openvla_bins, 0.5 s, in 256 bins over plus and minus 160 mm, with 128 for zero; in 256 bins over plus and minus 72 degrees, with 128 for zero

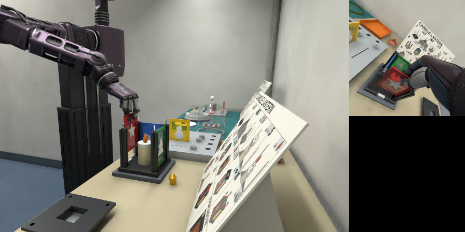R -138 5 701, 9 97 21, 93 -1 -38, 0, tips 14 32 105, 22 42 105, 5 44 105, -8 36 47, -18 35 43. Base. Camera 287, 2 -98 -20

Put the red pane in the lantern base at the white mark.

128 154 133 128 128 128 0 128 126 128 129 130 129 129 130 128 128 128 128 128 128 128 128 128 128
